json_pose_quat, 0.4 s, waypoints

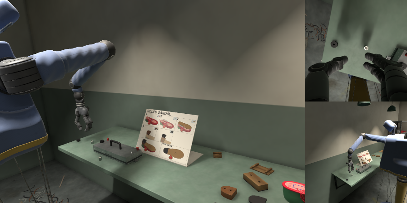R 634 253 126, -1 0 -100, 19 -98 0, 46, tips 0 -35 177, 15 34 178, -15 33 178. Base. Camera -291 -1168 620, 77 61 -20, 60 -79 -8
{"arm": {"position": [0.634, 0.253, 0.126], "rotation": [0.001, 0.995, 0.097, -0.005], "gripper": 0.046, "thumb": [0.000, -0.035, 0.177], "index": [0.015, 0.034, 0.178], "middle": [-0.015, 0.033, 0.178]}, "base": [0.000, 0.000, 0.000]}

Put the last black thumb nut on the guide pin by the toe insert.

{"arm": {"position": [0.637, 0.355, 0.083], "rotation": [0.000, 0.949, 0.317, -0.002]}}
